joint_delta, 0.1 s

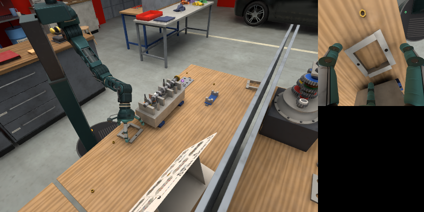R joints 79 51 47 -29 -70 -131, 142 -598 43, 0 0 -100, 57 82 0, 148, tips 0 -84 153, 73 42 153, -73 42 153. Torso joints 650. Base. Camera -35 -1304 799, 37 67 -65, 85 -52 -6

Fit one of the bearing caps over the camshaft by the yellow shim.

R500502469495525515494t500505500i495497500m504497500 B500500500
